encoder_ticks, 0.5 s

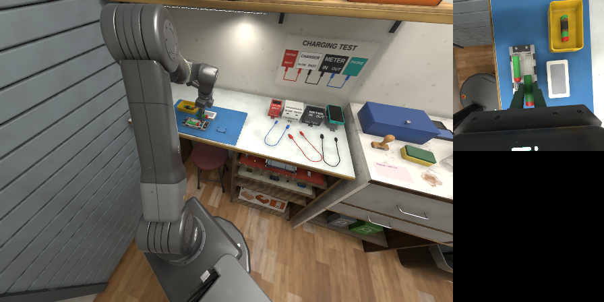R joints 47 41 73 18 63 -82, 446 -412 85, 25 13 -96, 46 -89 0, 17. Torso joints 428. Base. Camera -115 -54 602, 44 -43 -79, -70 -72 0
2580,2511,2873,2252,2767,1116,17,428,0,0,2048

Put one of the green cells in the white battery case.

2519,2546,2849,2222,2745,1186,0,428,0,0,2048
